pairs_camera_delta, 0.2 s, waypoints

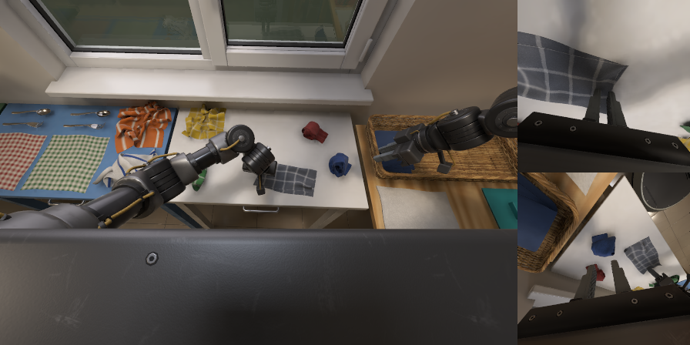R 378 -56 648, -33 18 93, -60 72 -35, 28. L 9 -6 805, 5 15 99, -98 -17 8, 12. Base. Head 0 64. Camera 1539, 0 -44 -90

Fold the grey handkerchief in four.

R: position x=+0 y=+0 z=+0 | L: position x=+0 y=+1 z=+2 rotation rx=+0.0 ry=+0.4 rz=-0.2 grip=-3 | base forward=+0 left=+0 turn_left=+0.0
